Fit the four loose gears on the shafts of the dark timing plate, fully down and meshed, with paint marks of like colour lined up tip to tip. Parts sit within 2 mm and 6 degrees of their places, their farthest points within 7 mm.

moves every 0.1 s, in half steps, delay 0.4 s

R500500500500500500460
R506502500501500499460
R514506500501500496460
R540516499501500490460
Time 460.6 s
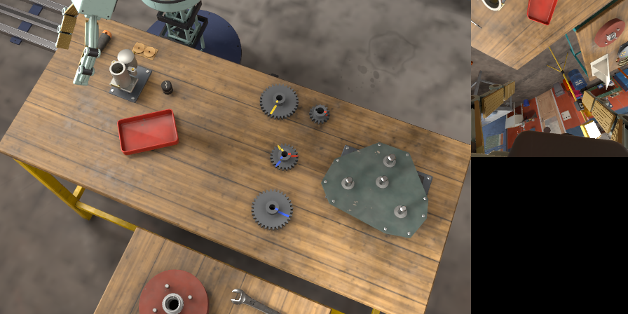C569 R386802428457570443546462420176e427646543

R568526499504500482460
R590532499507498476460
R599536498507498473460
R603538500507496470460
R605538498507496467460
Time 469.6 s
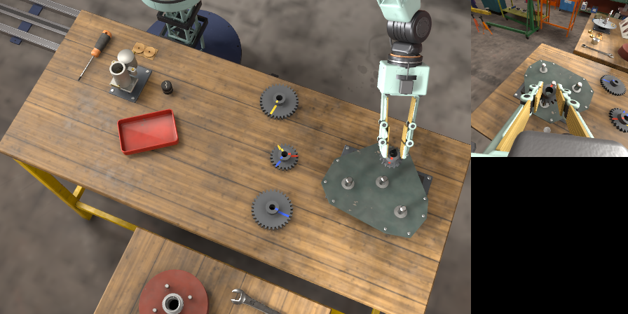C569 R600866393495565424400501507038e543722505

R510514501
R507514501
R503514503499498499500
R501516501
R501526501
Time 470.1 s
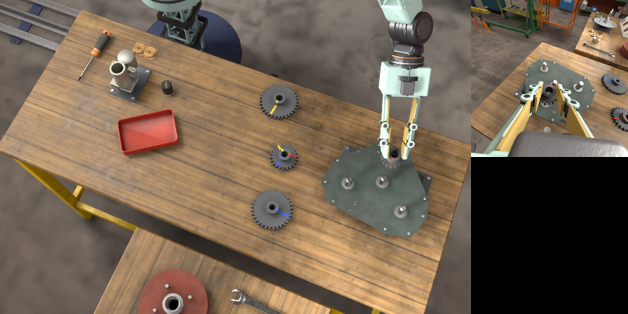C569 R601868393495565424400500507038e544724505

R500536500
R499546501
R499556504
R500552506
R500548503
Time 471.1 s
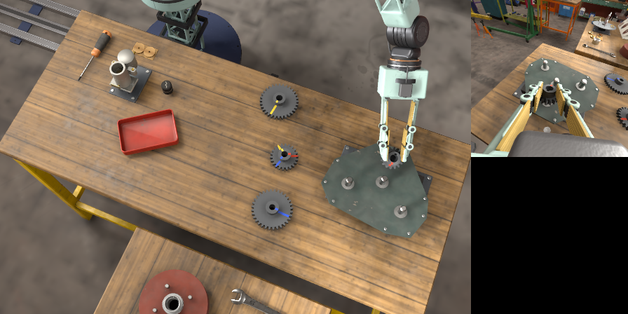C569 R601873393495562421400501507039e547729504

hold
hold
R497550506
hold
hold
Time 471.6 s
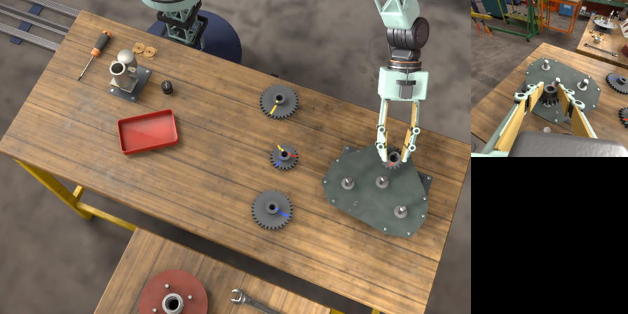C569 R602873392496562421400502507052e547730503

hold
hold
hold
hold
hold
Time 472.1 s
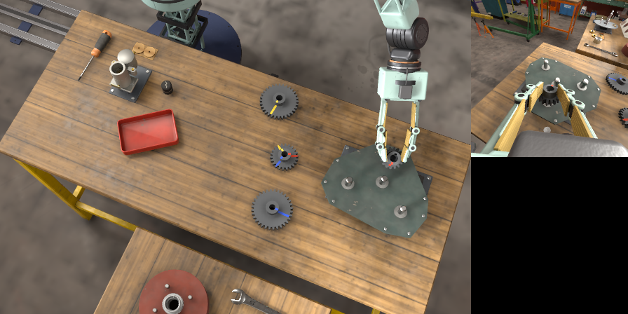C569 R602873392496562421400502506052e547730503

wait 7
R500548506510500501500
hold
hold
hold
hold
hold
hold
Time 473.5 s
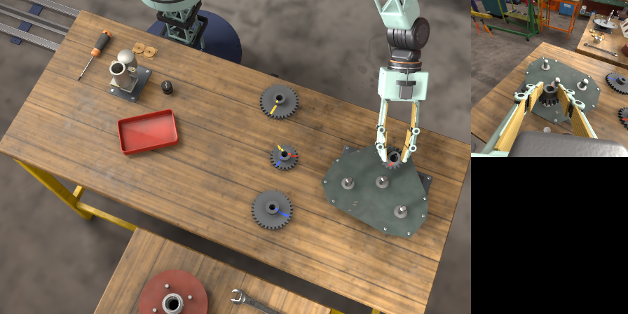C569 R602873392495562422400501507052e547730503

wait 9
R497548506
hold
hold
hold
hold
hold
hold
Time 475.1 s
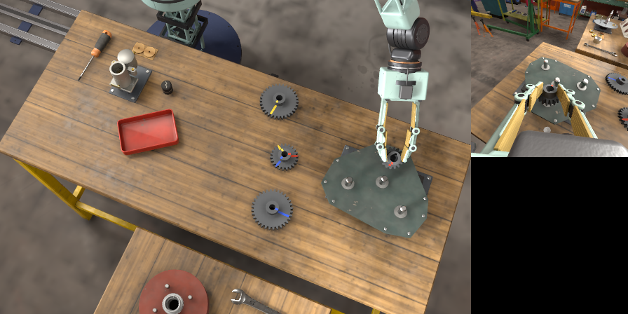C569 R602873392495562422400501507052e547730503

R500548506
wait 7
R500542506508500500490
R499534504506500500490
R500524503504500499490
R500518500503500500490
R499512499503500500490
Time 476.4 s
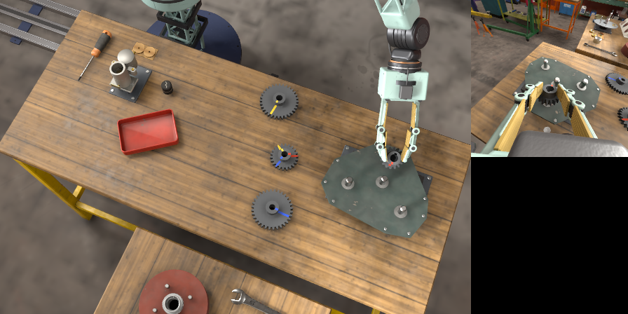C569 R602874392495562422400501507052e547730503

R500508497503500500490
R503508497503500500490
R503508497503500500490
R503508497501500499490
hold
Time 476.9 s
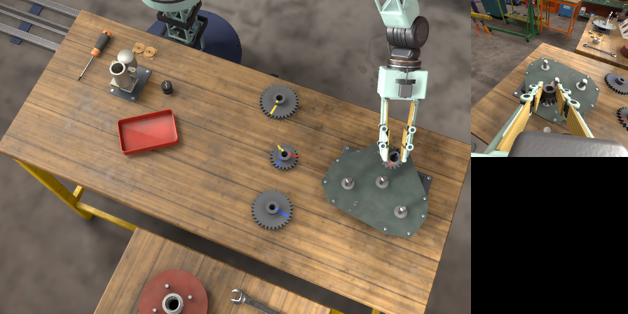C569 R602873393495562421400501507039e547729504

hold
R503498500497500500500
R500490503492500500500
R500484506482500502500
R500480508475502503500
R500488511470504505500
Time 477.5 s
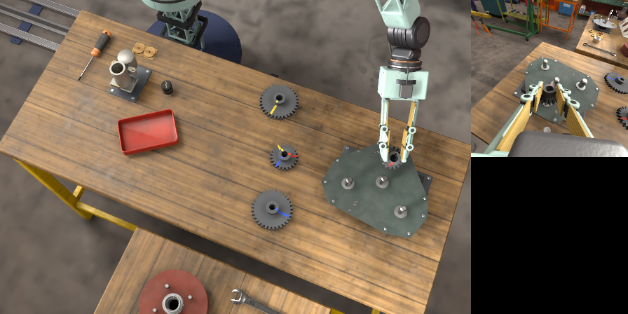C569 R602873392495562422400501507038e547729504

R503492511466502503500
R503496511465500502500
R502500510469500503500
R502502507477500503500
R500502506487502502500
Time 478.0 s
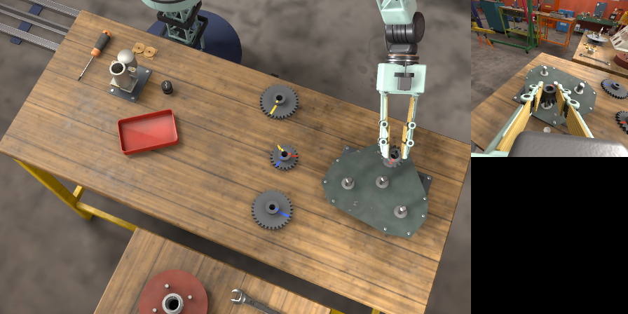C569 R602870394494545411400501507038e554735508

R499498501494502500500
R499500501
hold
hold
R500504500
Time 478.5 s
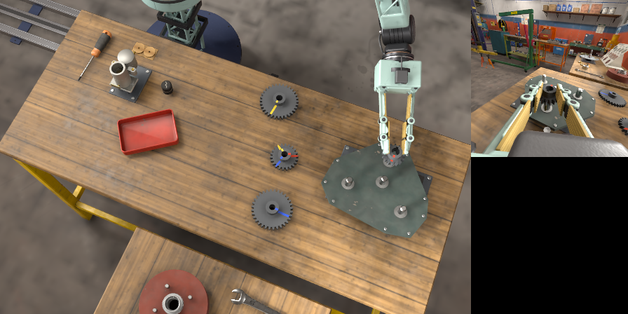C569 R602870396493526404400501507038e559744509

R499510499
R500516500
R500518500497500500500
R500520500
R500522500
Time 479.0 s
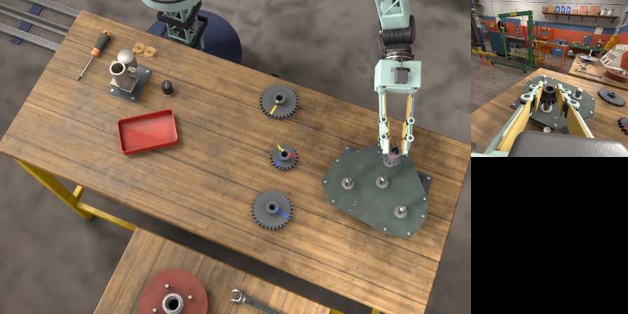C569 R602870396493526404400501508038e560745509

R499524499
R500524500
R500522500
R500518500500498500500
R500514500
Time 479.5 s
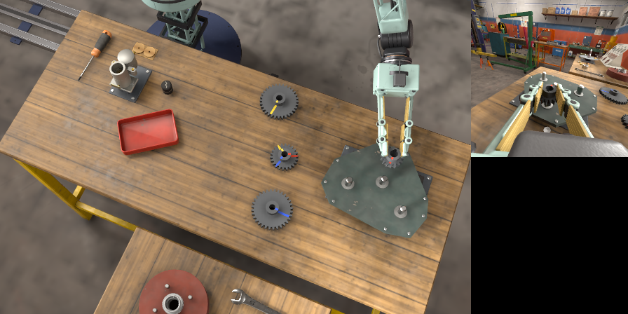C569 R602875396493525403400501508038e561750508

R500510500
R500506500500502500500
hold
hold
R499504501500500500516
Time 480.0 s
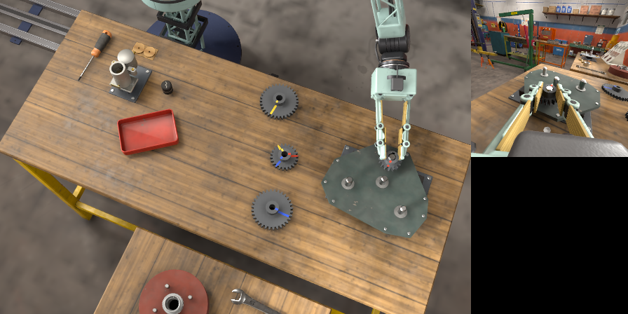C569 R602881396494525403400501507038e562755507

hold
hold
hold
R500498500
R500492500
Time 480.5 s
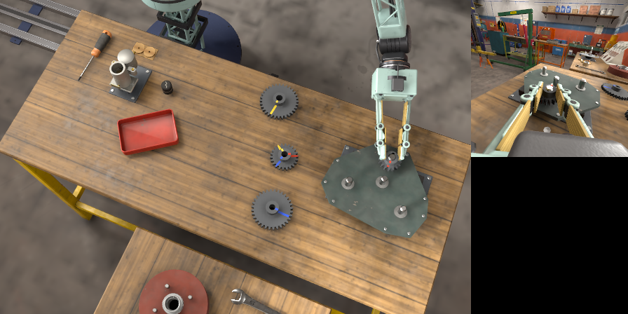C569 R602881396493525403400500508039e563755508

R496476499
R489460500501504499500
R472454503504510499500
R449460504510520498500
R427472504514528500500
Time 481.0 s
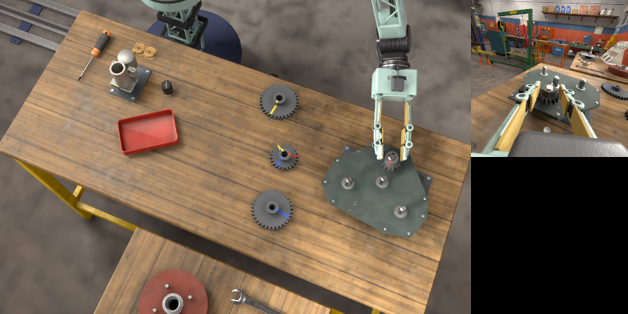C569 R602881396493525403400500508054e562755508

R414484506516532498500
R410494507515536496500
R408498506515536496500
R408498506515536496500
R405498506517538494500
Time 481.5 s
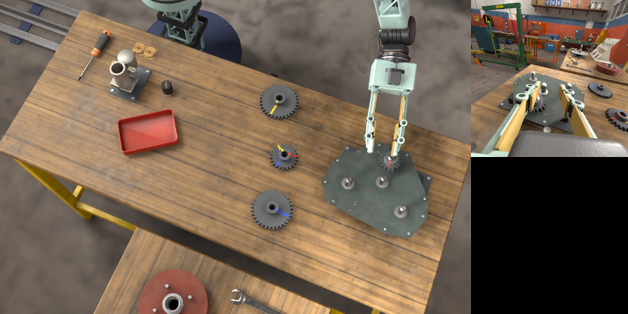C569 R591871397482531407402501520054e558742509

R405502506515538493500
R405506506515538493500
R405514506514536491500
R404526507514536491500
R405536506513536490500
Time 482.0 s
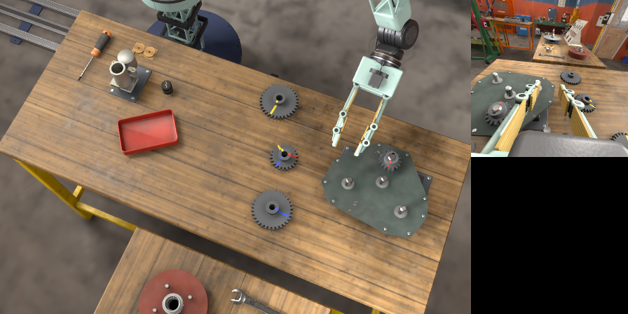C569 R566870399457544421412501548054e550733504

R408540506513534490500
R419538506510530490500
R436530505508524491500
R458520503506516494500
R476510502503510497500
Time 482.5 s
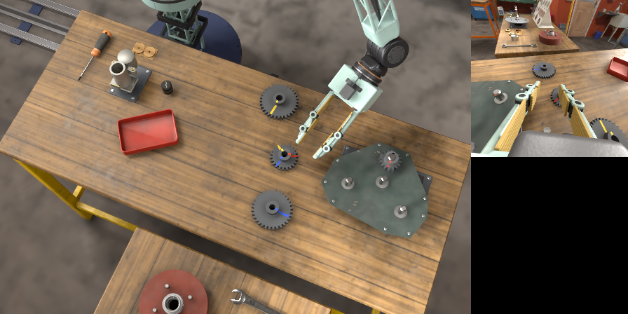C569 R541875401440557444432501573054e540730494

R490504502
R497502500
hold
hold
R500512500
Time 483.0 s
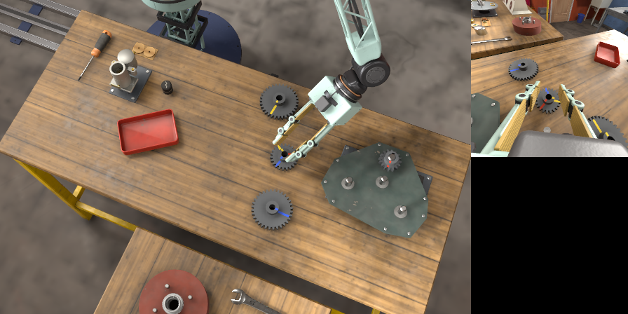C569 R525882402435564459447501585054e533731486

R500526500
R499536499
R497536500
R499530501
R500522500500500500472
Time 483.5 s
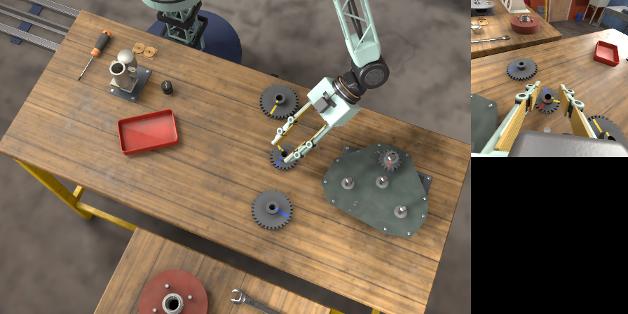C569 R525884402435564459447500585054e533732486

R500512500
R500506500
hold
hold
hold
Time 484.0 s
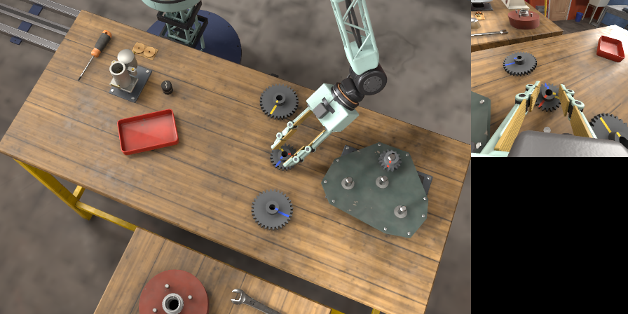C569 R525892401435564460448500585047e535739483

hold
R500490500
R503478500501498499500
R514452497501492499500
R531432491500486500500
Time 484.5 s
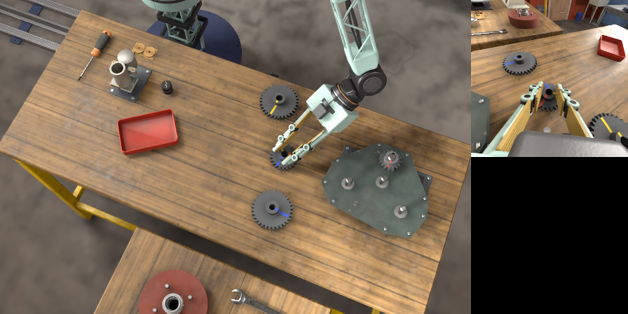C569 R525892401435564460448500585037e535739483

R554420485500478500500
R569422478499470501500
R576430473499466501500
R582442473499464501500
R583460472499462501500
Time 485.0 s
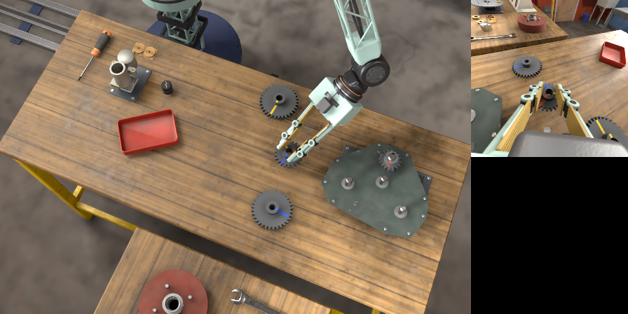C569 R531879399440565453438500579037e533728489

R582480473500460500500
R580492472499460499500
R582496470499460499500
R583498472500460500500
R580498472500460500500
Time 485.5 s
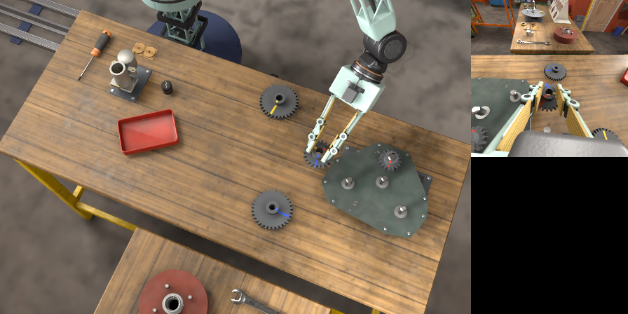C569 R550867393456564437418500557037e534720496

R580496472500460497500
R580496472500460497500
R577498472501462499500
R573498473500462500500
R562496476499468499500
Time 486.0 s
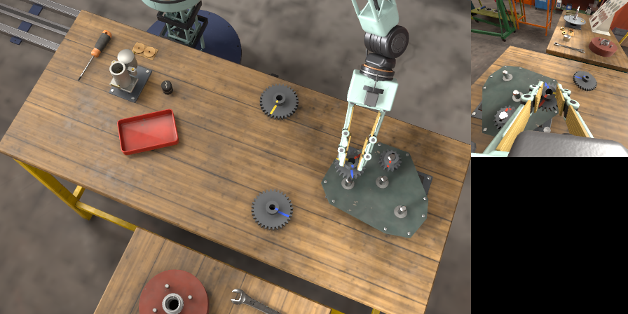C569 R572866385481564425403499524037e535719497

R546498484500476497500
R528498491500484497500
R513496496
R503496497
hold
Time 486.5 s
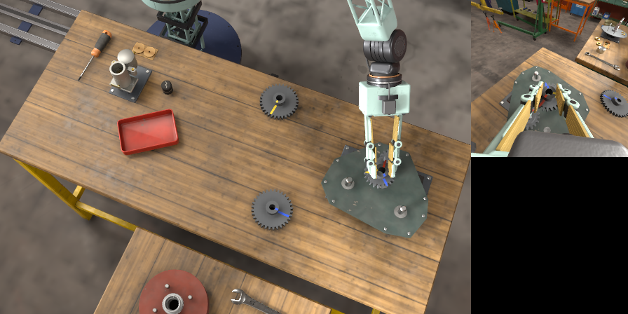C569 R592866378505564423400499492037e533720495

R500498500
hold
R500500500500498500500
R500508500
R500516500499496499500
R500520500
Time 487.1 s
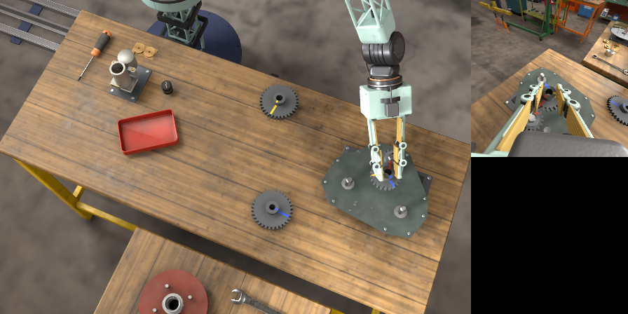C569 R594866377510564424401500487037e533721494

R499520501
R499518501
R499518501
R500522500
R499522501
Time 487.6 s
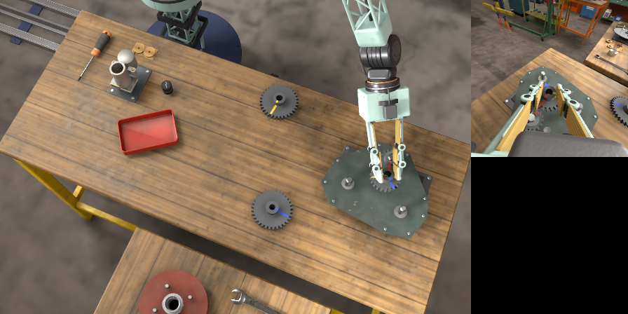C569 R594871376512564424401501485037e533724492

R499520501
R499518501
R500512500
R500506500
R499502501
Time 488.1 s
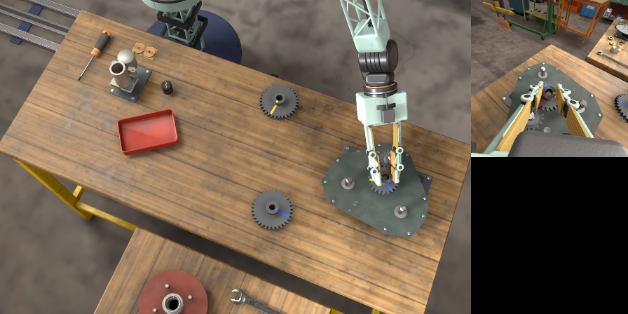C569 R594876377512564424401501485037e535727491

hold
hold
R499504499501500501517
hold
hold
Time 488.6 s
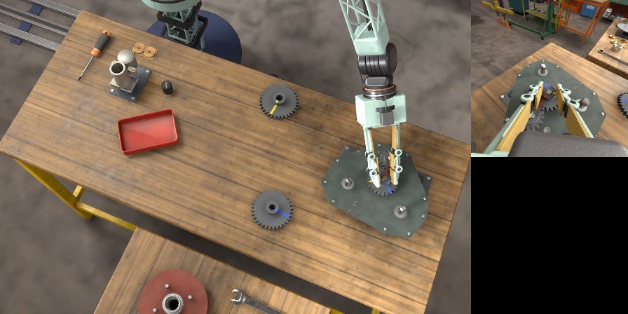C569 R594879377512563424401501485037e535730490

R500504500
hold
hold
R500498500
R500490500
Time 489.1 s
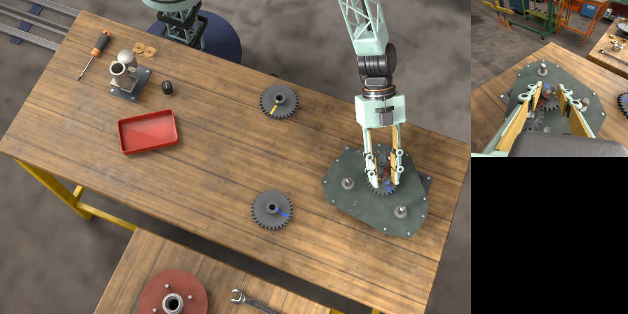C569 R594880376512564424401500485053e535730490

R496476499501502499500
R489460497501506499500
R469454495500512500500
R442464491501522501500
R421478484500530500500
R408490480499536501500
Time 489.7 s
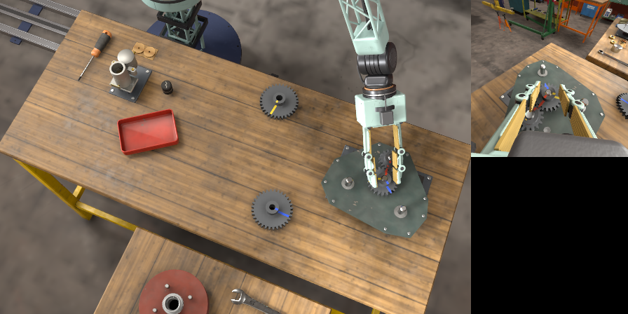C569 R594878376512564424401501485055e535728490

R402498480500540503500
R401502479500540503500
R401502479499540504500
R402502480497540503500
R403504479499542501500
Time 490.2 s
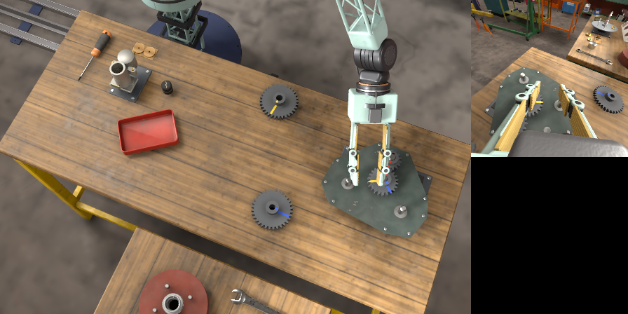C569 R578869373496564423400502506055e530722490

R401506479500542503500
R401514479499540504500
R401528479499540504500
R403538479499538504500
R408542480500536503500
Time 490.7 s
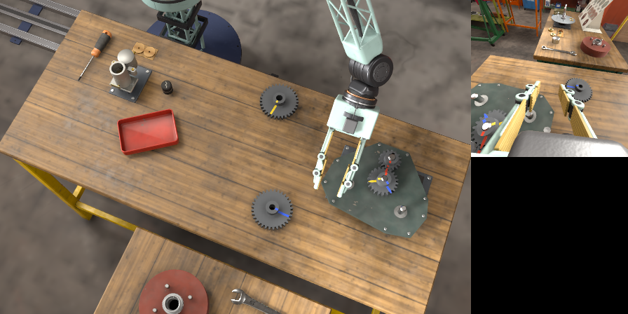C569 R551869368470564429409502541055e527725485

R419538483499532501500
R433532485497526503500
R455522489497518503500
R477512495499510501500
R490502499
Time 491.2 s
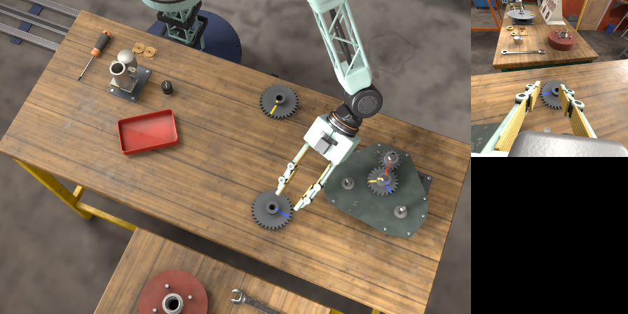C569 R525877362446564445428500570054e522737474

R497502500
hold
hold
hold
R500512500
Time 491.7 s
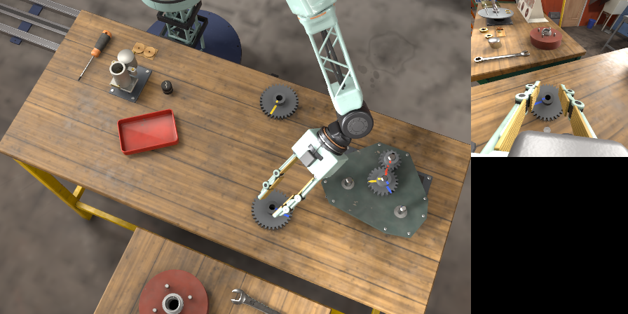C569 R514882360438563453439500580055e519745468

R500526500
R501536499
R501536499
R500530500
R500522500500500500472
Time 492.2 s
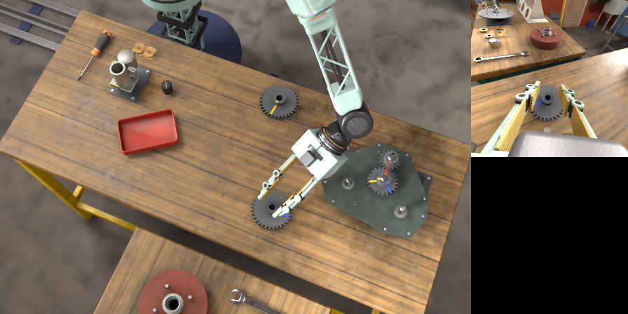C569 R514883360438563453439500579055e519745467

R500510500
R500504500
hold
R500500500
hold
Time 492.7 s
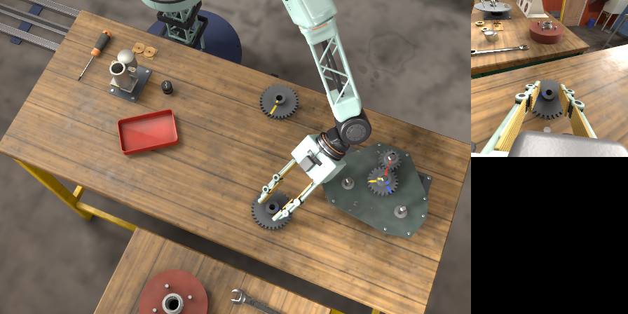C569 R514892360438562453440500580055e521753466

hold
hold
hold
R500492500
R503482500500498500500
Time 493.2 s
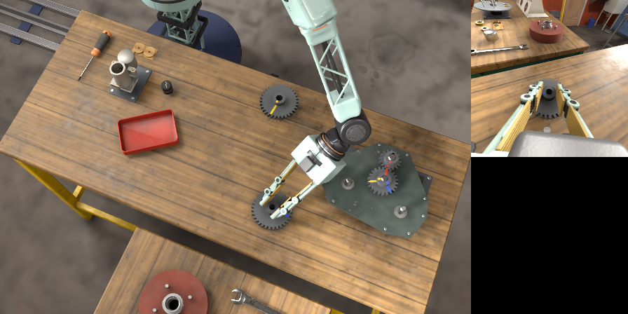C569 R514892360438563453440500580037e521753466

R508458500500492500500
R520434500500486500500
R535420504500478500500
R545422502500470500500
R548426502501466501500
R548430499503466503500
R548440499501466501500
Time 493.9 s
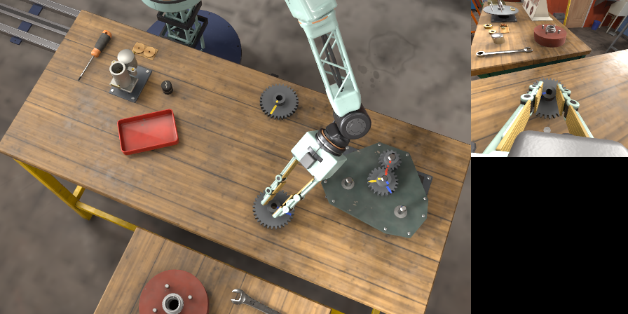C569 R517883359443563447433501574037e520740470

R548452499500464500500
R547470501501464501500
R545484499501464501500
R547492498500464503500
R545494499501464501500
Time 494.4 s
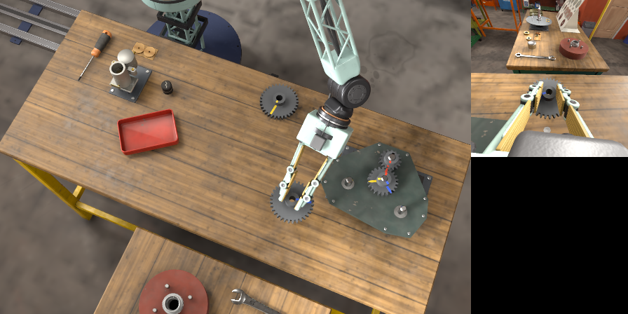C569 R529868359461563432413501550037e517724477

R547494501501464501500
R545494499501464501500
R545494496500464500500
R544494495500462500500
R542492497500464500500
